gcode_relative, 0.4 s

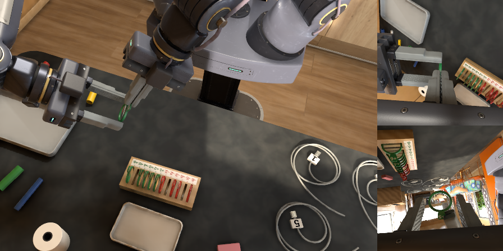R 519 -120 153, -27 83 -50, -96 -25 10, 50. L 499 -96 180, 33 -42 -85, -26 82 -51, 1. Camera 815 85 659, -52 -11 -84, -32 94 7

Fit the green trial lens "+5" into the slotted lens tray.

T1 G91 G1 X1.7 Y-10.0 Z4.5
T2 G91 G1 X2.7 Y2.1 Z-3.7 A2.2 B-1.2 C-1.0 S0.0
